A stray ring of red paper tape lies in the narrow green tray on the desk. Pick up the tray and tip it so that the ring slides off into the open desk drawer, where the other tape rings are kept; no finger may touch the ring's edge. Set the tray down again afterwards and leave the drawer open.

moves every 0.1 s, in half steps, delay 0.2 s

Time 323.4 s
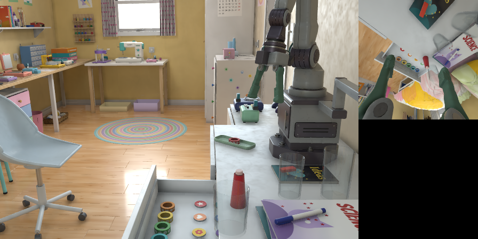C516 R562556483483597485542493410100

hold
R498502503501506498500
R495506511502514497500
R490512524505530491500
R485518540508548486500
R483522551510560483500
R482526557513568482500
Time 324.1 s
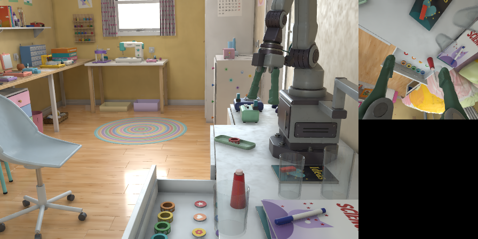C516 R560558486486598490526494404100

R482526559515572483500
R482526559517572484500
R484526561518572485500
R484526561517574487500
R487526560517574487500
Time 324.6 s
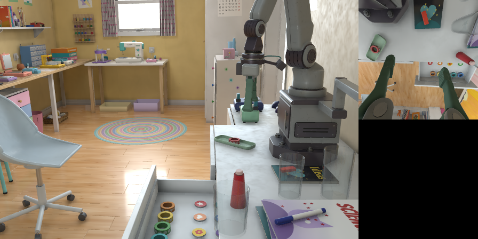C516 R555565502501600507462507408100

R488526558519572488500
R489526556522572488500
R489526556522572488500
R489526556521572489500
R489526556521572489500
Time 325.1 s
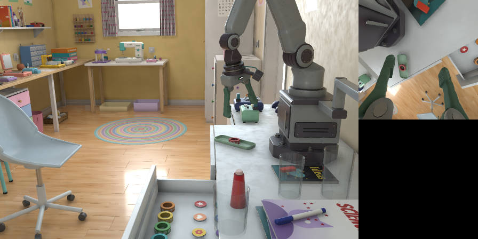C516 R552573518523596516414528457100

R490526555521572489500
R492526556521572489500
R492526556522570490500
R490528555522570490500
R490528555522572490500
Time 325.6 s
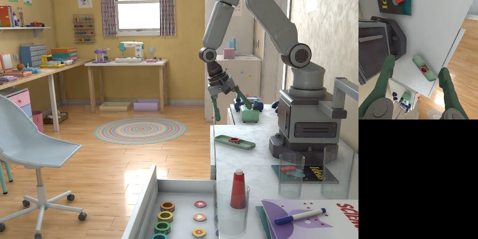C516 R549580534543589511412540526100

R492528556522572490500
R493528554521570489500
R491528553522570488500
R490528555523572489500
R489528556522572490500
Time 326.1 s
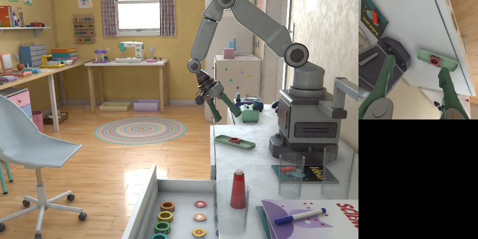C516 R547588549555583494455536582100

R489528556521570489500
R490528555522570488500
R489530556522572488500
R489530556521572489500
R490526550520564491500
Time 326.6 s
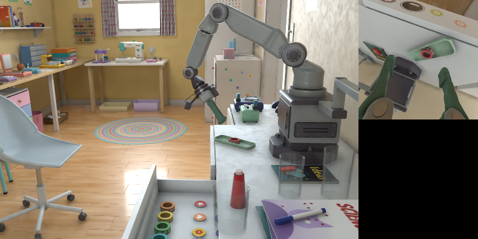C516 R544595564553580473522518596100

R491520541517554492500
R492516533511540493500
R496510521508526495500
R498506511504514498500
hold
